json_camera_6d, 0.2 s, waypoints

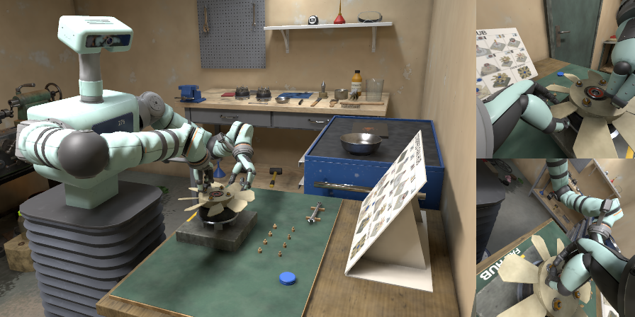R -93 93 1119, 4 95 31, 35 -30 89, 0, tips 15 30 89, 15 49 92, 5 37 56. L -5 92 1165, -43 89 -18, -70 -20 68, 19, tips 13 -18 104, 13 -61 106, 5 -36 63. Base. Camera 583, -4 -95 -32
{"right": {"position": [-0.093, 0.093, 1.119], "rotation": [-0.937, -0.075, 0.341, 0.347, -0.302, 0.888], "gripper": 0.000, "thumb": [0.015, 0.030, 0.089], "index": [0.015, 0.049, 0.092], "middle": [0.005, 0.037, 0.056]}, "left": {"position": [-0.005, 0.092, 1.165], "rotation": [-0.569, -0.417, -0.709, -0.702, -0.202, 0.683], "gripper": 0.019, "thumb": [0.013, -0.018, 0.104], "index": [0.013, -0.061, 0.106], "middle": [0.005, -0.036, 0.063]}, "base": [0.000, 0.000, 0.000]}

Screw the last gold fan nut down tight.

{"right": {"position": [-0.094, 0.094, 1.118], "rotation": [-0.721, -0.199, 0.663, 0.692, -0.255, 0.676], "gripper": 0.000, "thumb": [0.015, 0.034, 0.088], "index": [0.016, 0.042, 0.088], "middle": [0.005, 0.037, 0.054]}, "left": {"position": [-0.004, 0.092, 1.165], "rotation": [-0.569, -0.417, -0.709, -0.701, -0.204, 0.683], "gripper": 0.015, "thumb": [0.012, -0.019, 0.104], "index": [0.013, -0.057, 0.105], "middle": [0.005, -0.036, 0.063]}, "base": [0.000, 0.000, 0.000]}
